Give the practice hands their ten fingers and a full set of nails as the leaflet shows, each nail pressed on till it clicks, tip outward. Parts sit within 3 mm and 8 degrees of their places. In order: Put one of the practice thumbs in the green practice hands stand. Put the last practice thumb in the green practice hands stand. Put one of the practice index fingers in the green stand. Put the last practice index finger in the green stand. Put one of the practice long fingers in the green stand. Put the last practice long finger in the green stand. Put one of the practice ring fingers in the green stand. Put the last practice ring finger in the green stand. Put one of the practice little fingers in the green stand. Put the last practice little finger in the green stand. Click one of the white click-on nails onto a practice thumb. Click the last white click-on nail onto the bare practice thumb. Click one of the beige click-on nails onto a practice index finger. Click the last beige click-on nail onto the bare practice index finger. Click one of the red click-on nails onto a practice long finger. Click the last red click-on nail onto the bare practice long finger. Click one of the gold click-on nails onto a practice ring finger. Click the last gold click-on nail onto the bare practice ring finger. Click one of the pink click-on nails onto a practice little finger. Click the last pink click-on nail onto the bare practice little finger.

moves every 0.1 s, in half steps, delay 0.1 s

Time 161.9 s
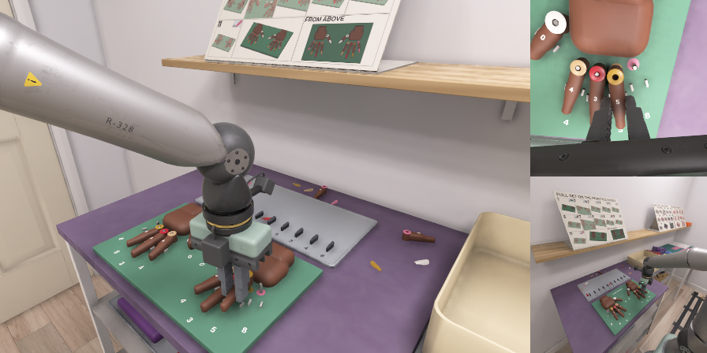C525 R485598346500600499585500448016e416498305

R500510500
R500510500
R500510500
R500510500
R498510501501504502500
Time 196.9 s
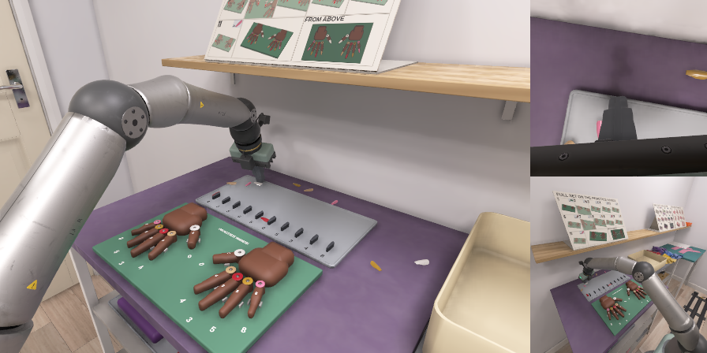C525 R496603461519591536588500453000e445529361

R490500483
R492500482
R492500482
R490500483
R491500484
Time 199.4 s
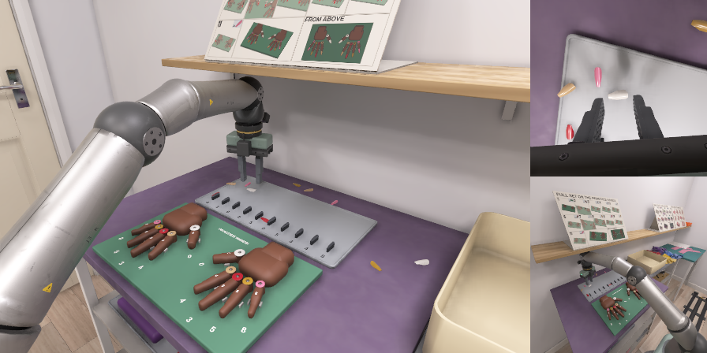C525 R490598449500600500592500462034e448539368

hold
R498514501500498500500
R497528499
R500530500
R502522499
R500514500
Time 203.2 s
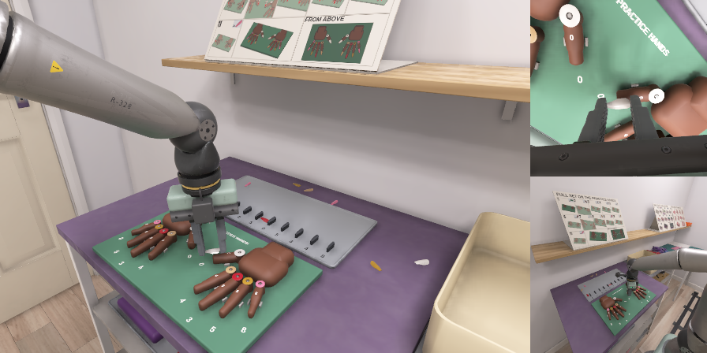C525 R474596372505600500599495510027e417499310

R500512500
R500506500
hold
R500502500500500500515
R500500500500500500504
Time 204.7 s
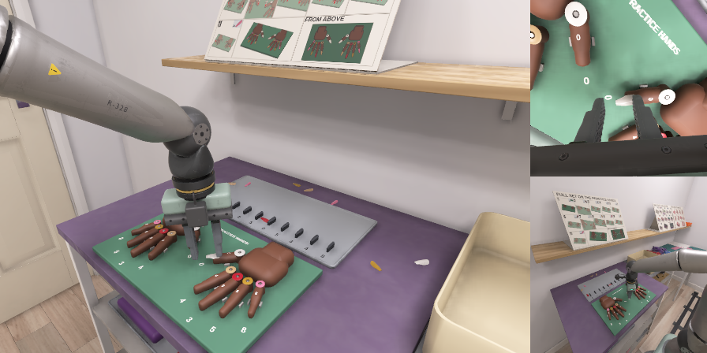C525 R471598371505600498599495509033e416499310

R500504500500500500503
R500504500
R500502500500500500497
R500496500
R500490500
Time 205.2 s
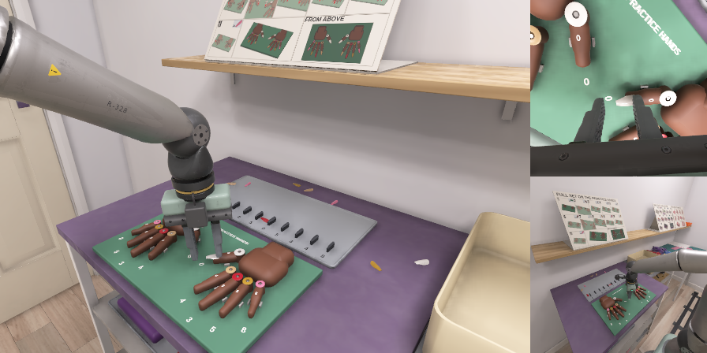C525 R471597371505600498599495509032e416499310

R500490500
hold
hold
R500500500500500500503
hold
R500500500500500500497
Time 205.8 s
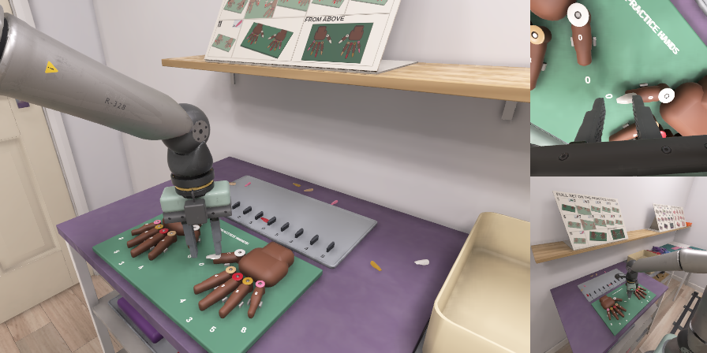C525 R471596371505600498599495509035e416499309

hold
hold
R498482501
R511466500500498500500
R572474500501490502500
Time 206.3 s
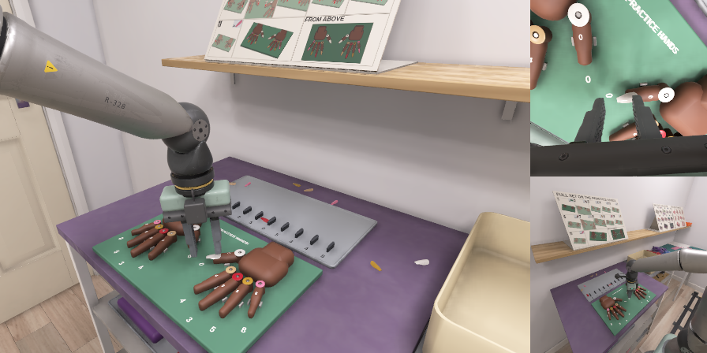C525 R472592371505600499599495510032e415499309

R634492501499482503503
R651502500499480503500
R638500499501482502500
R633502499501482502500
R633504497500482500500
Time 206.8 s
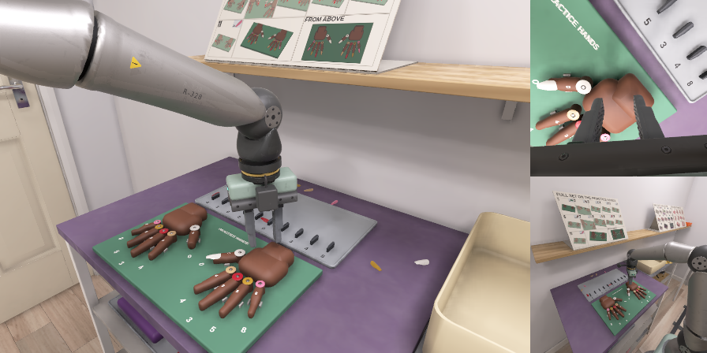C525 R505591372502600499597498525035e438505321

R627506500500482500500
R618508499500484500500
R597516500502488499500
R577520500502490499500
R583520500500488500500
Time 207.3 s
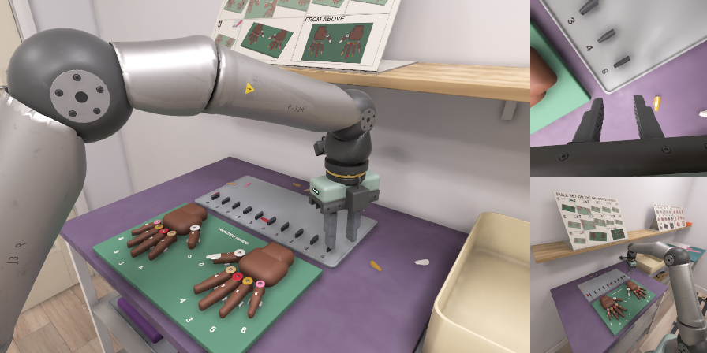C525 R536594371501600499592499539035e460518328

R601520500501486502500
R606518501501486502500
R601516500502488499500
R590518499502488499500
R574520499500490500500
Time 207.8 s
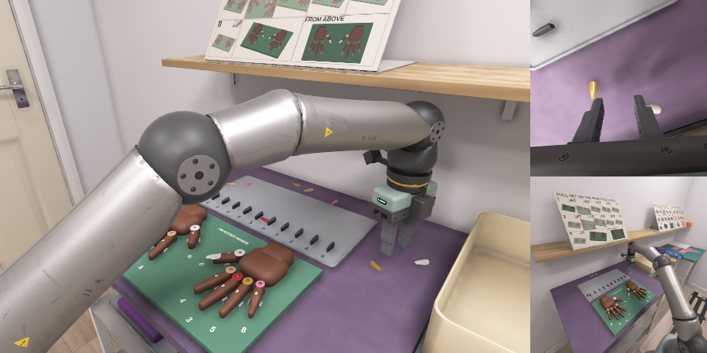C525 R563599372500600500586500550035e483543333

R548516500500494500500
hold
hold
R501498502
hold
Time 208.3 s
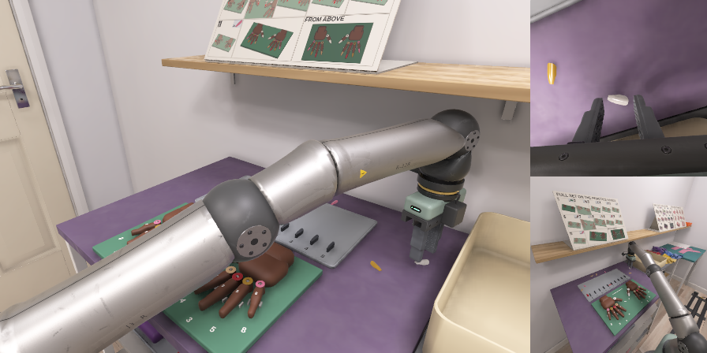C525 R571601371500600500584500554035e490557335

hold
hold
R499510498
R498518495500502500500
R498518496
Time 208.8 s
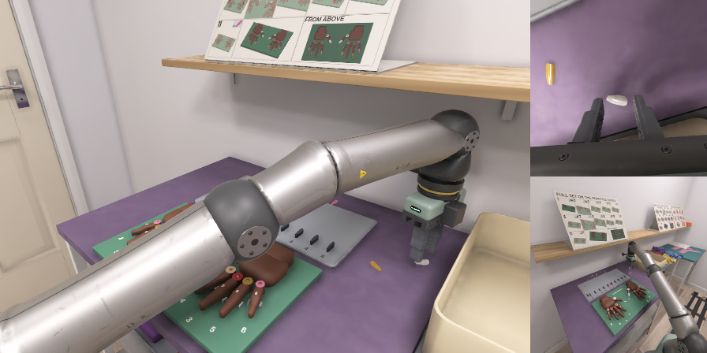C525 R571603371500600500585500553035e489555335

R499516498
R500512500
hold
R500502500
R500502500500500500497
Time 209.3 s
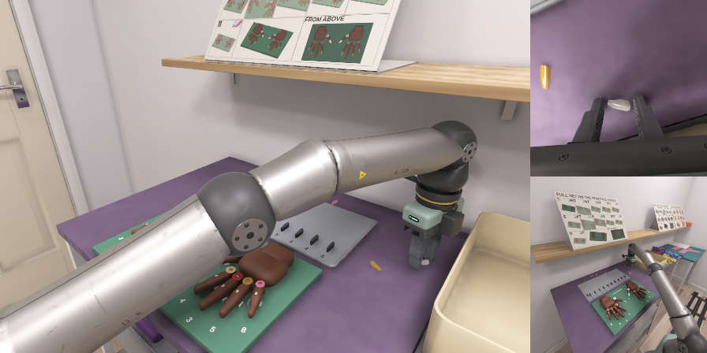C525 R571605371500600500585500553035e489553334

hold
hold
R500502500500500500497
hold
R500502500500500500497
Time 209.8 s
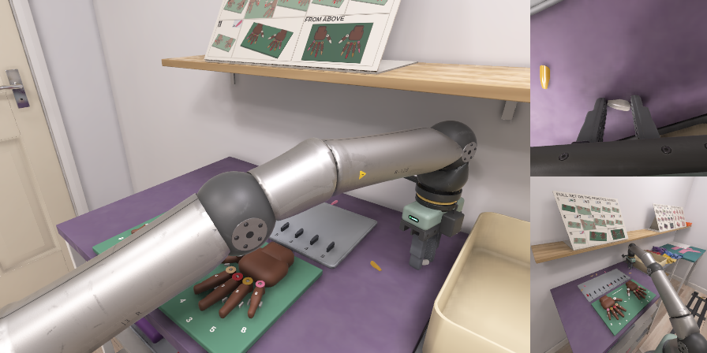C525 R571606371500600500585500553029e488553334

hold
R500502500500500500497
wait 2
R500498500
R500476500
R496456502
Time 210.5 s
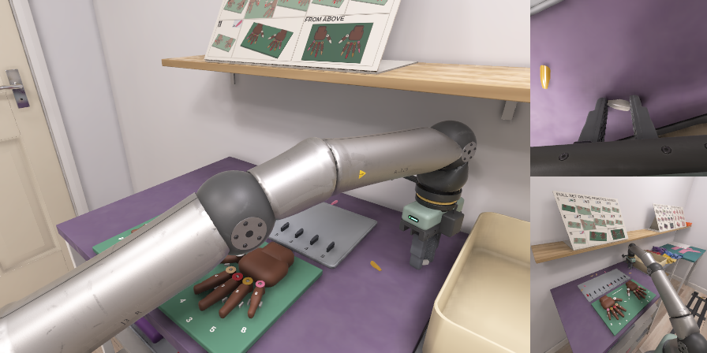C525 R571602371500600500585500553027e489553334

R476464504500498500500
R452482506500496500500
R439490506500494500500
R439494506500494500500
R434494505500494500500
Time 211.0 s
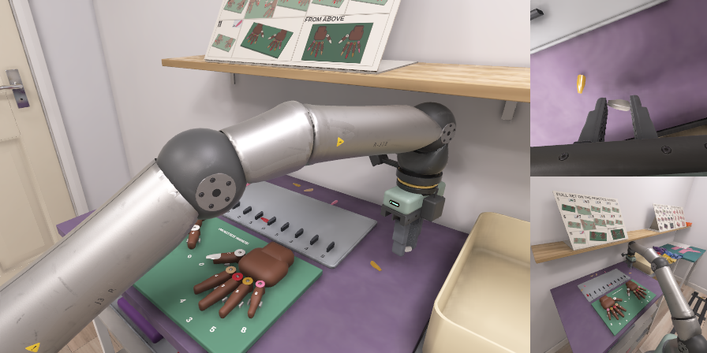C525 R559598372500600500583500556027e478535332

R428494506500494500500
R407488509500492500500
R389478511498490501500
R392474509498490501500
R407480509501492502500
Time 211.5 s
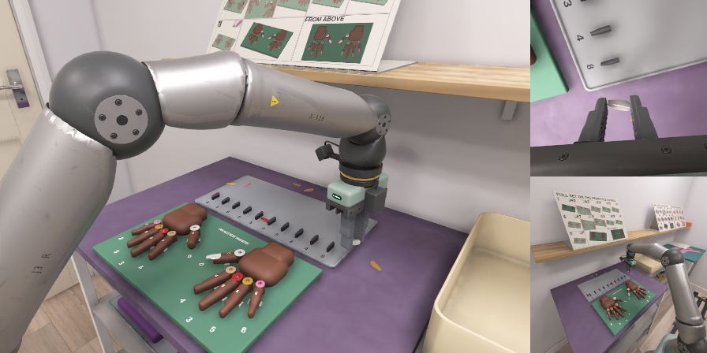C525 R533594374501600500578499562027e458516327

R414486508501492502500
R414490508501492502500
R398494511498490501500
R379498513498488501500
R370500513500488500500
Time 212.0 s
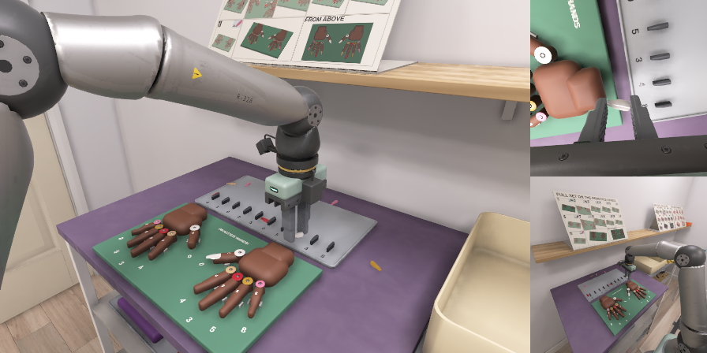C525 R505592377501600500572500569027e439505321

R369500511501488502500
R378502511499488503500
R393508511498490501500
R423522509500494500500
R454534505501496502500
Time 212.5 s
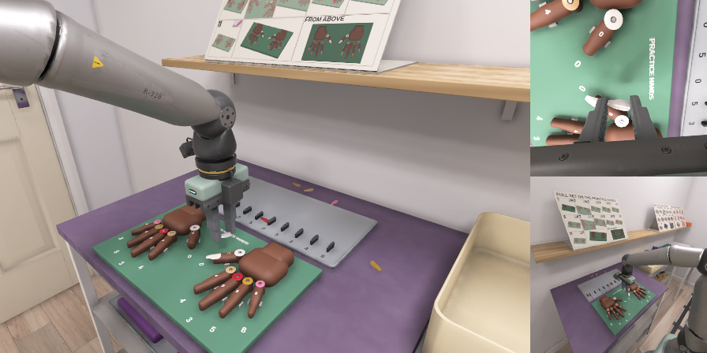C525 R474594380501600500565499576027e422500314

R479540503
R492538501
R497526499
R500510500
R500502500
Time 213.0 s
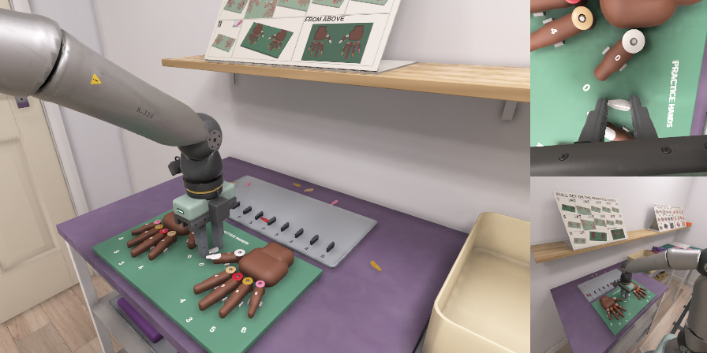C525 R471602380500600500565500576027e424501316

hold
hold
R500500500500498500506
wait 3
R500498500
R500484500
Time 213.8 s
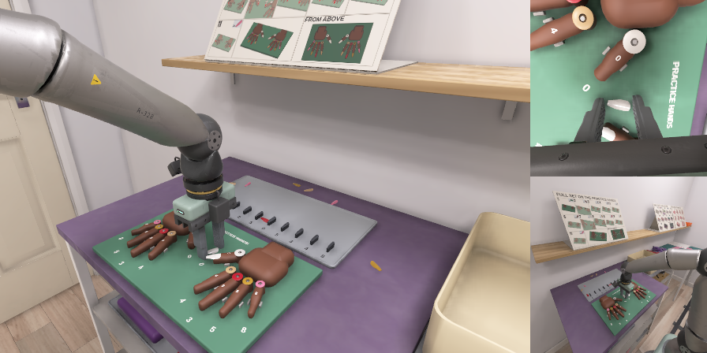C525 R471602380500600500564500577033e424501316

R500468500500504500500
R502464499500526500500
R502472499500548500505
R500484500500546500500
R501494502500534500500
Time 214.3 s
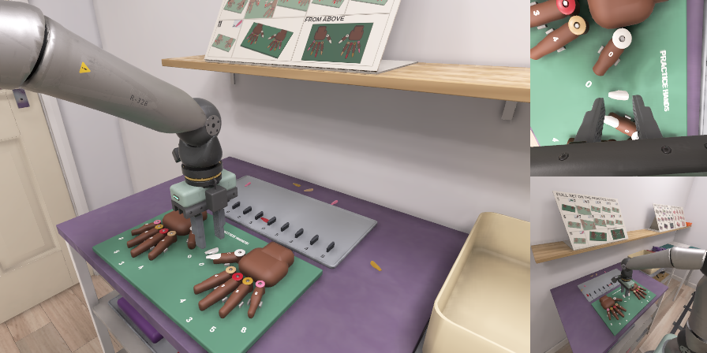C525 R472595380500600500580500560033e421500314

R501500502500518500500
R500500500500506500505
R500500500500500500496
hold
hold
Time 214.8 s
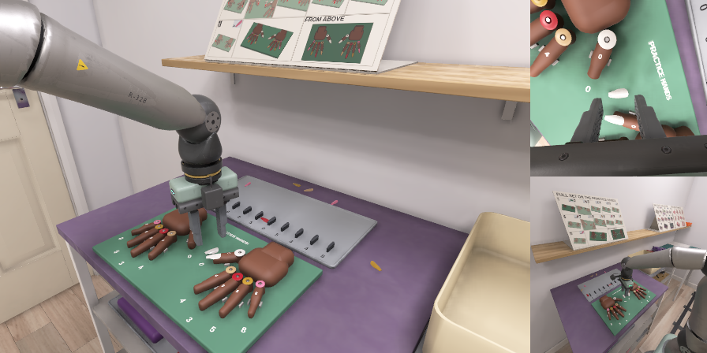C525 R472595380500600500587500550034e421500314

hold
hold
R500518500
R500534500
R500534500500502500500
R497524499
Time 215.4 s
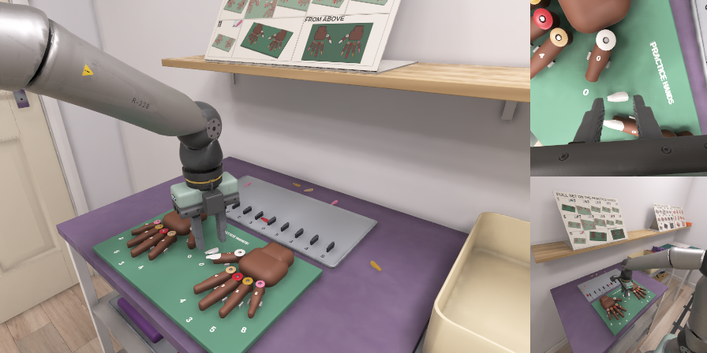C525 R472600380500600500587500550034e423500315

R500514500
R500508500
hold
R500500500500500500497
R500500500500500500508
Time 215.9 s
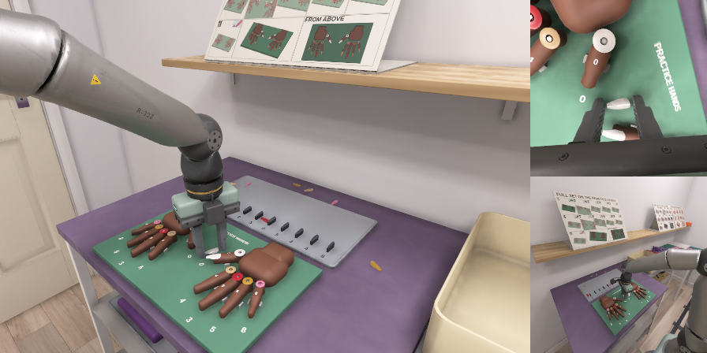C525 R472602380500600500587500549034e424501316

R500500500500500500497
hold
R500500500500500500497
hold
R500496500
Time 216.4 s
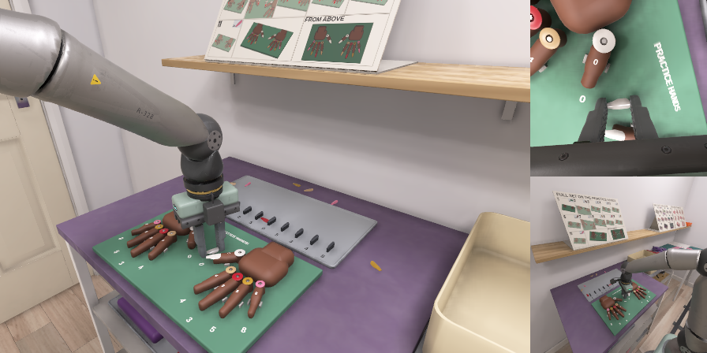C525 R472602380500600500587500549027e424501316

R500480500
R498464501500494500500
R490468502500470500500
R481482506502444499500
R476488506504430498500
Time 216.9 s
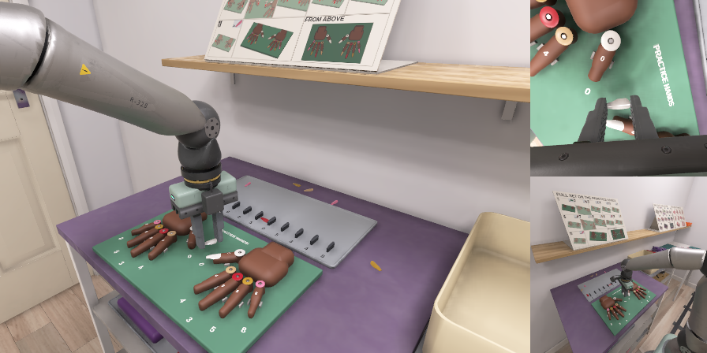C525 R470596380500600501578500563027e420500314

R475490507504426498500
R473488508504420498500
R471490509504416498500
R476502506502430499500
R485516505502454499500
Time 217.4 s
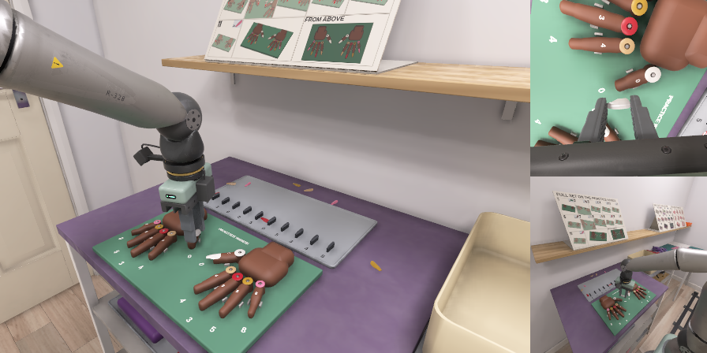C525 R463593382500600504515496599027e416499311

R493512503502478499500
R498504501
hold
hold
R500508500501502497500
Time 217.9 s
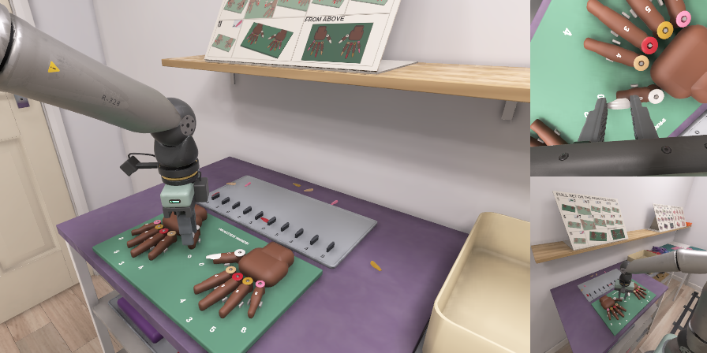C525 R461595383500600505500495600027e416499311

R500514500
R500512500501500497500
hold
R500502500
R500502500500502500504
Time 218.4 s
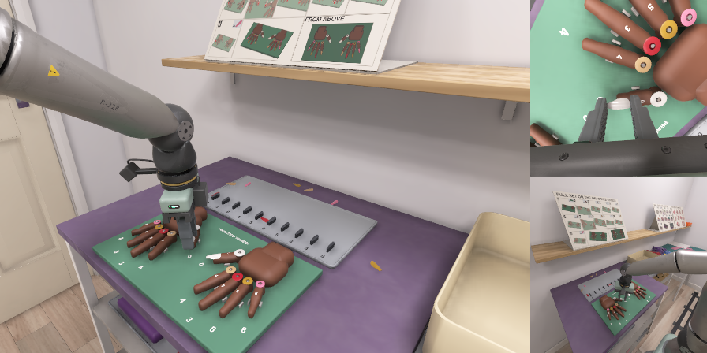C525 R461598383502600506500494600027e417499311

hold
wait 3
R500498500
R502496499
R501496488
R500498480
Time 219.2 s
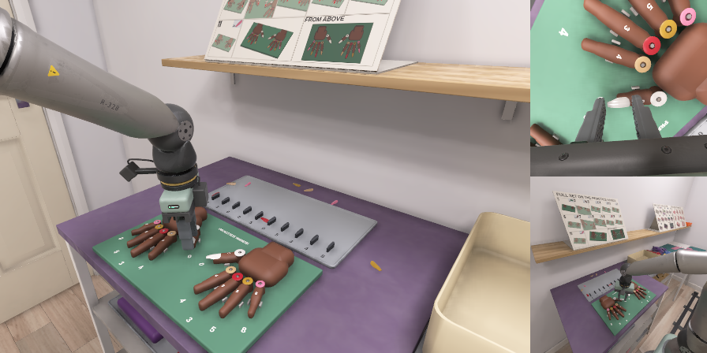C525 R461597382502600505501494600031e416499311

R500500485
R500504496
R500504500
R500504500
R500504500
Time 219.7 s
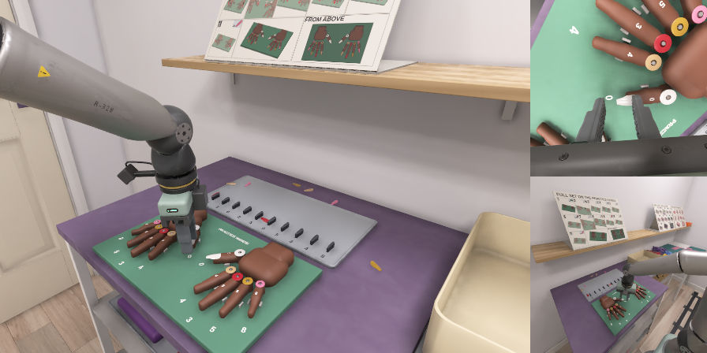C525 R461598380502600506501494600031e415499310

hold
R500496500
R499488498
hold
R500496500
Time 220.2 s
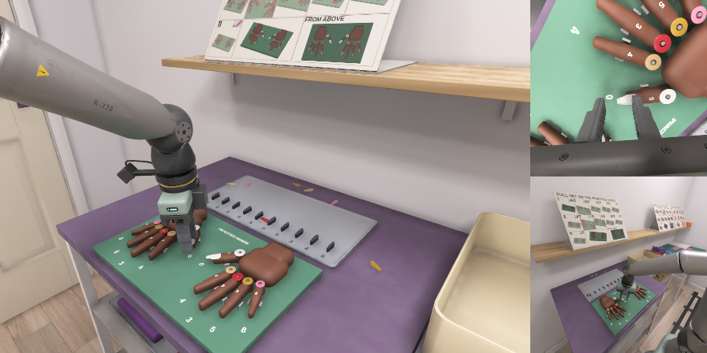C525 R461596380502600506501494600031e414499309

hold
hold
R500482500
R503468503500504500500
R523478522502528499500
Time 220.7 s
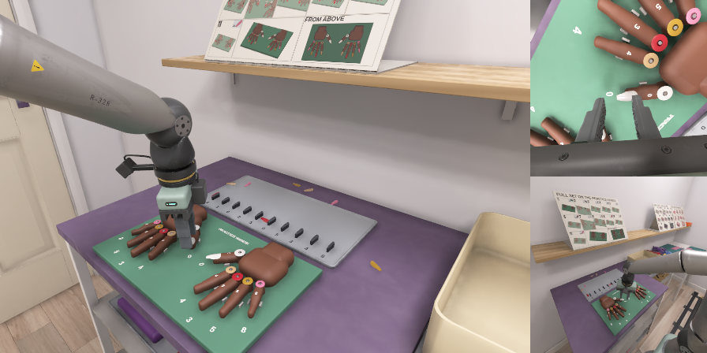C525 R462592380502600506505494600031e413499308

R547496547502554499500
R557504558503566497500
R558504560505570496487
R569504570509582496500
R583508581512594497500
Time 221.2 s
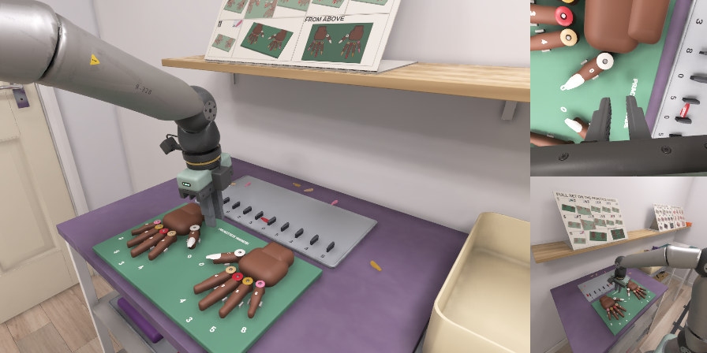C525 R477592396508599507561490578018e427502321

R587508586512600497500
R588508588514604496500
R588508588518604496500
R588510588521602497500
R588512588523600496500
